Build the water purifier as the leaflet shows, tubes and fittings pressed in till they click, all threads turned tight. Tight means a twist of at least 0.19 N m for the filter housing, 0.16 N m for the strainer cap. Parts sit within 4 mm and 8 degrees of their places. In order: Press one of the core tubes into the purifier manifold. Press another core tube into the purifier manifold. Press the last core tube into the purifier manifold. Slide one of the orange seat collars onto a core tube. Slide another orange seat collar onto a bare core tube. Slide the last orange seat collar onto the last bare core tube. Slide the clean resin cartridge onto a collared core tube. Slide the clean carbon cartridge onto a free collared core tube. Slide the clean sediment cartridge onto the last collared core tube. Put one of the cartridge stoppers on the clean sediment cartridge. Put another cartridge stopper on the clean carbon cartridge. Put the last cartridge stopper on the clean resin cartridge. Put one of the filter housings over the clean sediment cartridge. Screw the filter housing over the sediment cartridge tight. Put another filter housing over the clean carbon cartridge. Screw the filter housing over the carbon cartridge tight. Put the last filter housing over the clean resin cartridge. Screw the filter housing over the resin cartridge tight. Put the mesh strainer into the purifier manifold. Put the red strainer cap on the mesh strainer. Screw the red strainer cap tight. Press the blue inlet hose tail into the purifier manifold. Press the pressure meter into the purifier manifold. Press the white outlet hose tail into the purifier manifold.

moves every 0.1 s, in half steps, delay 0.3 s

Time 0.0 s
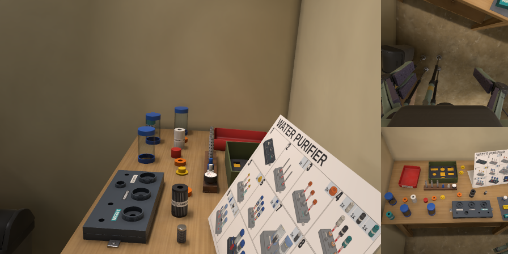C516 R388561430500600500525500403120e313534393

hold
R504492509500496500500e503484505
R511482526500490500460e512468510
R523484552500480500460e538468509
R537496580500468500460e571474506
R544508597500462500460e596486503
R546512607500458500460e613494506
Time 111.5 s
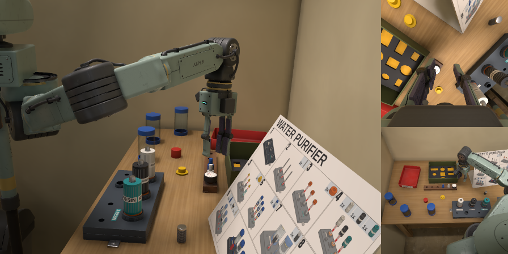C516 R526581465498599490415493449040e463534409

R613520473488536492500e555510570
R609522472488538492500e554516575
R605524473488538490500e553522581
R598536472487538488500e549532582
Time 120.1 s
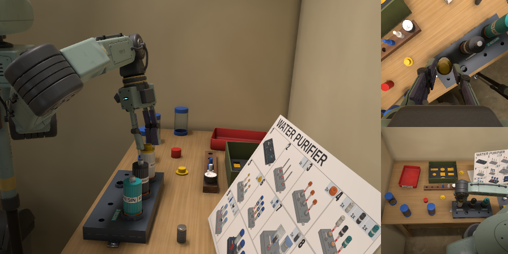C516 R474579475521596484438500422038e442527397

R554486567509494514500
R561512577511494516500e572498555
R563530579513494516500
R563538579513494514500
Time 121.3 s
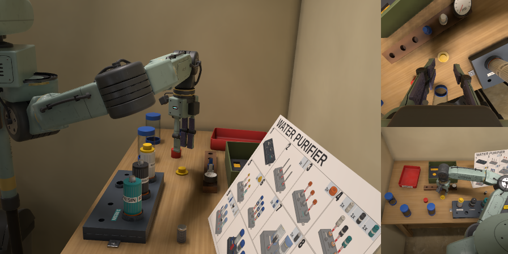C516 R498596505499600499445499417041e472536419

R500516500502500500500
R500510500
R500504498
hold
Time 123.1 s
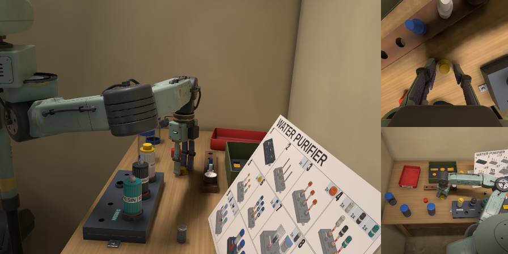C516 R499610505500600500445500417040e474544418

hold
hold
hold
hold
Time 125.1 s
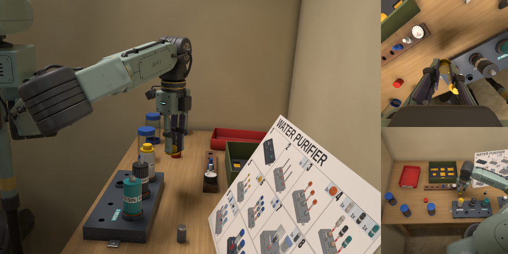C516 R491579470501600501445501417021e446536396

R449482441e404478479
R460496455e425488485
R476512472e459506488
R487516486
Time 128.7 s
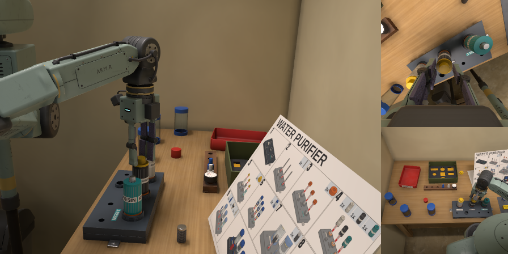C516 R474579450500600500445500417037e417539383

R577480507494532501500
R589514508492536502500
R597532507492540500500e580492531
R598538509491540498500e586510530
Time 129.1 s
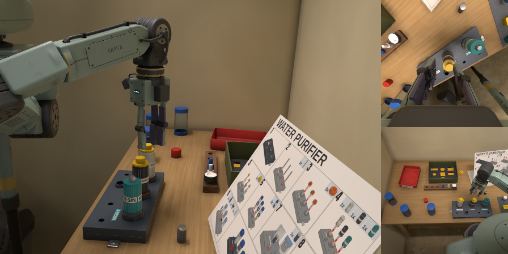C516 R481570451499600499436499423041e421532387

R596540509491540498500e582512532
R596540509491540496500e575502538
R598540509491540496500e572498544
R598538509491540496500e569500547
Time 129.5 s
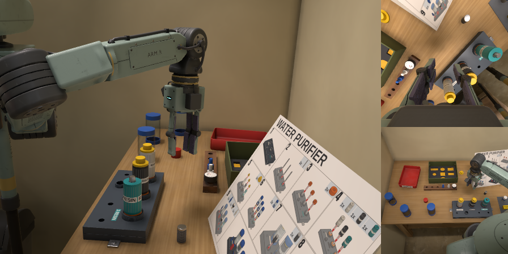C516 R500576453497600493418494444040e436529393

R598540511491540494500e570506551
R598538509491540494500e568512552
R598538509491540494500e568516555
R596540509490538492500e567520560
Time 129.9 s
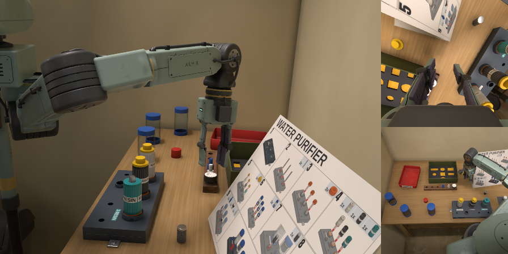C516 R520583454495599488405492470040e452529402

R596542509490538492500e566526564
R591542508490538492500e560530565
R581538508492534491500e554528563
R567538507493526493500e544530554
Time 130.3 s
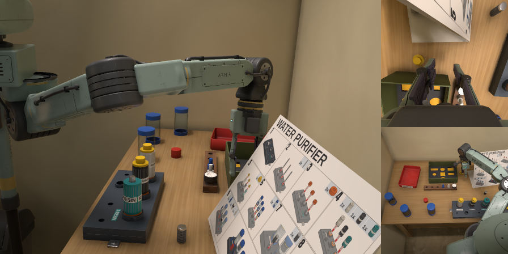C516 R543592456495598482400495501040e470534418

R546532503495518495500e528524537
R529528502497510496500e517520521
R515520501499504496500e510512508
R506512501e504506501
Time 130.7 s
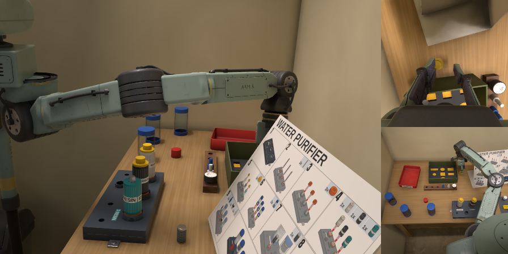C516 R556598458494598479402498520040e478538428

R500506500500500498500
R500504500
hold
R500500500
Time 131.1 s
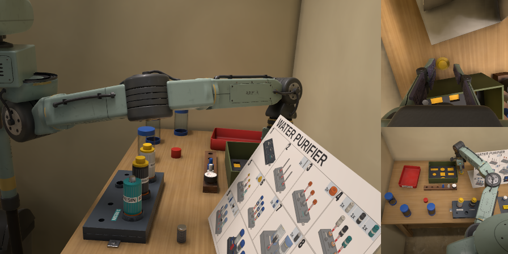C516 R558602458495597478403500523040e481541430

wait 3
R503512495
R507522493
R505530493
R504528497
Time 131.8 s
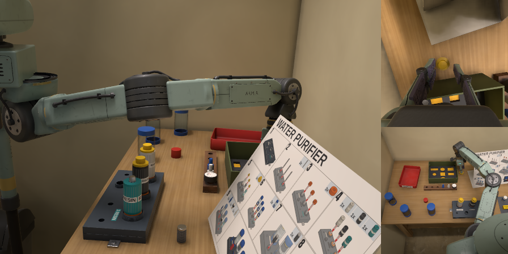C516 R558602458495597478403500523041e481541430

R500524500
R500518500
hold
hold
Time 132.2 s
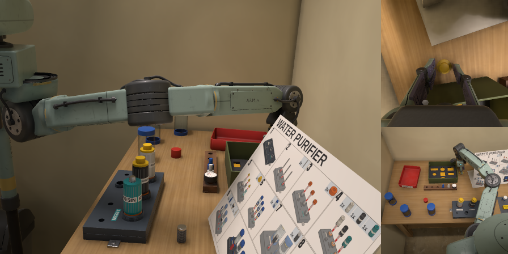C516 R559607457495597478403500523040e481544430

R500500500500500500460
hold
hold
hold
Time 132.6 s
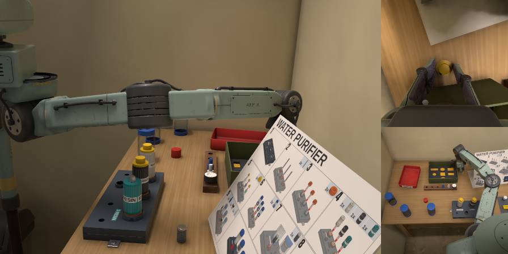C516 R559609457495597478403500523041e481545430

hold
hold
hold
hold
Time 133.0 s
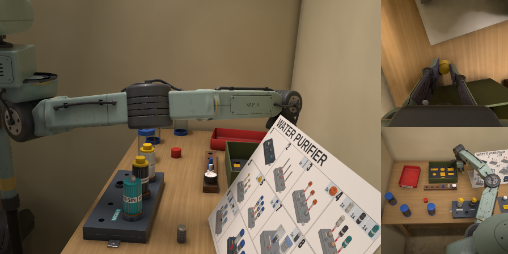C516 R559609457495597478403500523022e481545430

hold
hold
R500476500
R500450500e495470507
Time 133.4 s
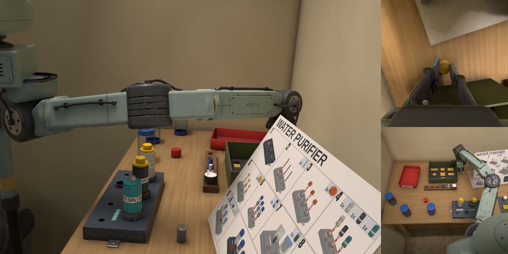C516 R559609457495597478403500523021e481545430

R496418499e494456509
R487400498500498500500e487448505
R469394496500492500500e472444485
R446402495500486502500e459442470
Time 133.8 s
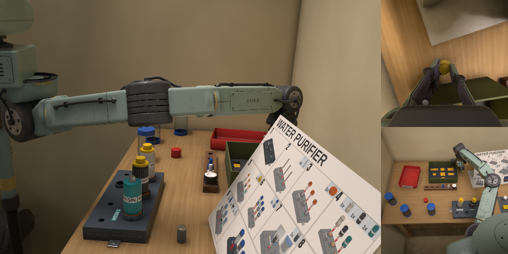C516 R559604457495597478403500523021e481543430

R423422491500480502500e442444446
R404442491502476502500e429452433
R392466489502474502500e423466424
R383482487501472504500e428498419
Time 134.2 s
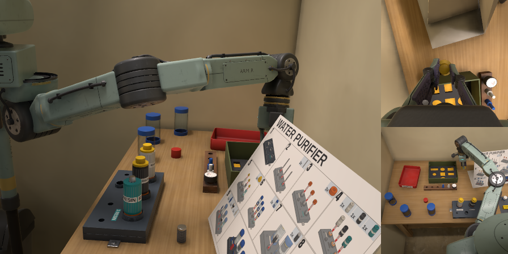C516 R551582456497598478401501516021e472528424

R381490487501472504500e429508423
R383492487500472502500e423506430
R385490487500470502500e418500439
R383490485501468504500e415502442
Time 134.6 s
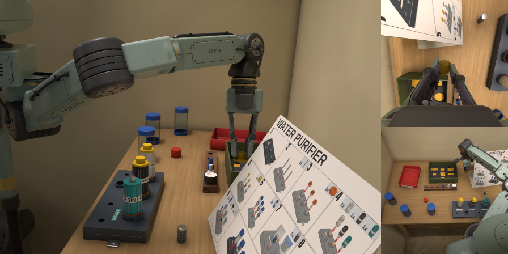C516 R532576454501598478400501500021e460524412

R385490478501466504500e411510443
R389490474501462504500e410518447
R400490469500460502500e403514454
R412490469501462504500e408518461
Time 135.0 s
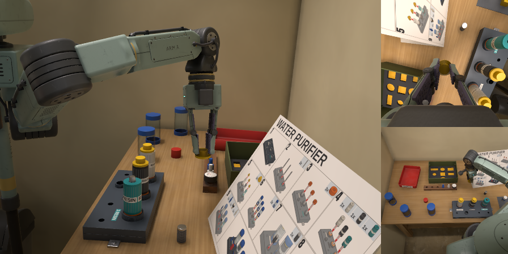C516 R508573451506598479402501478021e443525399

R427488464501462504500e417532464
R439488459500460502500e418534470
R454488456500458502500e418524478
R464490454500460502500e414512487
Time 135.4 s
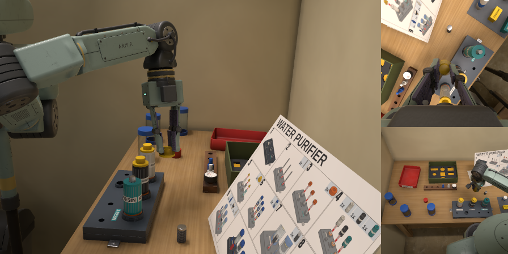C516 R486571445511598481414500450021e420530387

R472494455500462500500e417510494
R477498456498462498500e420512496
R480506461498466498500e429512500
R483512469500474500500e439510502
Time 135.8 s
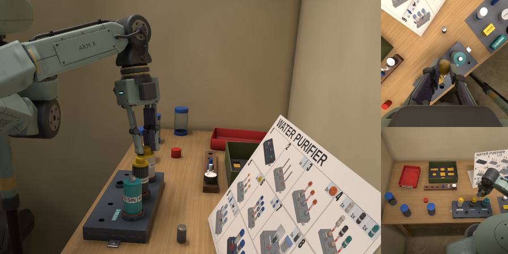C516 R477569437515598485429500429021e406533384

R487520478500482500500e460512502
R493522487500490500500
R497520495498496500500
R500512498
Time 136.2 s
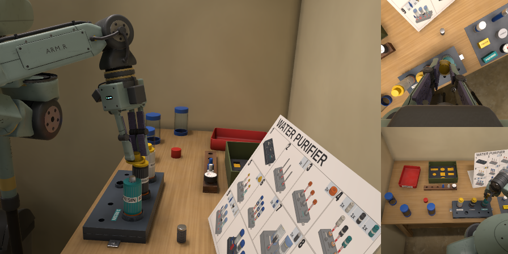C516 R472570428519598489449500414021e390536384

R500506500
hold
R500500500
hold
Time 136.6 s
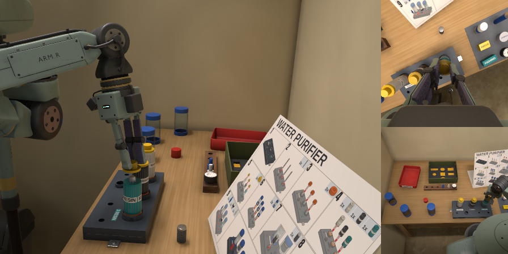C516 R472573427519597489452499412021e389538384

hold
R500510500
R500518500
R500524500
R500520500
R500518500
